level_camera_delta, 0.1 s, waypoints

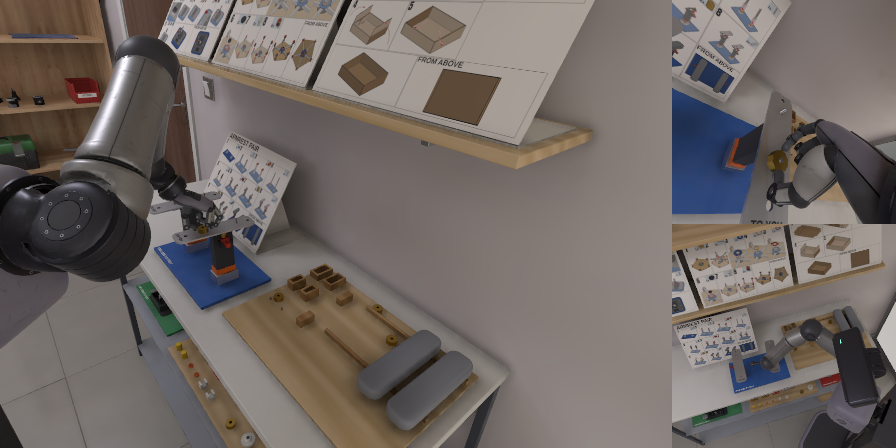R -300 479 834, 0 100 0, 98 0 21, 15, tips 8 20 91, 16 58 93, 5 38 52, -9 37 47. Base. Camera 655, 3 47 88, 100 -5 0

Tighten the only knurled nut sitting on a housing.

R510483495500511500514t502489500i498512499m500499506r501498505 B500500500
